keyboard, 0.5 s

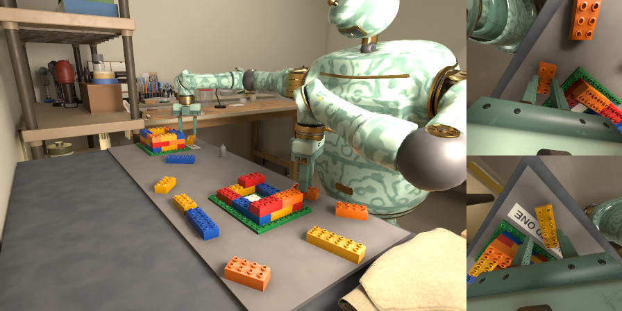R -193 268 1176, 0 100 -1, 100 0 1, 47. L 181 279 644, 0 100 0, -52 0 -85, 24. Base. Camera 323, 0 30 95, 100 0 0

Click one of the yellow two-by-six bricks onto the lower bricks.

L> a40 r72 s3 q14 x24
